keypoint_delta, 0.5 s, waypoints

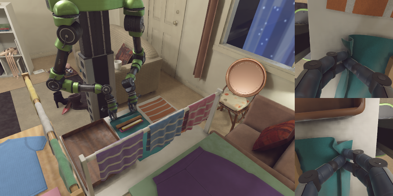R -215 979 1049, -2 100 3, -60 -4 80, 0, tips 0 -5 145, 12 6 147, -12 3 146. L -74 979 1150, -3 100 4, 60 5 -80, 0, tips 0 8 145, 12 -3 147, -12 -3 147. Base. Camera 1004, 3 59 80, 100 -5 0

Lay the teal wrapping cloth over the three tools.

R566436412460494554461483552t500522488i500482491m500485492 L562436416464495549460481554t500478488i500518490m500517491 B500500500
